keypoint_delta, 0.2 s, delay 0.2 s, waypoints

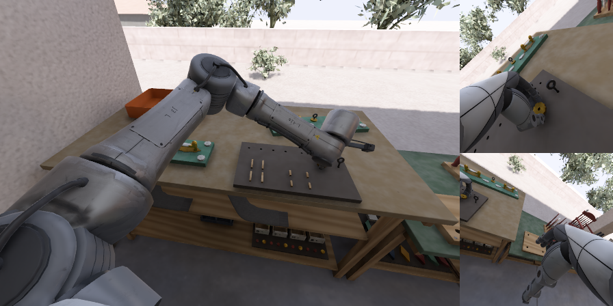R 612 226 82, 0 100 0, 49 0 87, 104, tips 9 -10 133, 25 112 135, 7 113 135, -11 113 131. L 338 448 501, 0 100 1, -42 0 -91, 22, tips 15 -31 134, 26 -70 135, 6 -68 135, -11 -45 61. Base. Head 29 39. Camera 480, 0 63 78, 100 0 0

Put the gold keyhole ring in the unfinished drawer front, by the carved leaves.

R500500500500500500500500500 L499477500507499513496499486t502479493i498513496m500511496r500499499 E499500
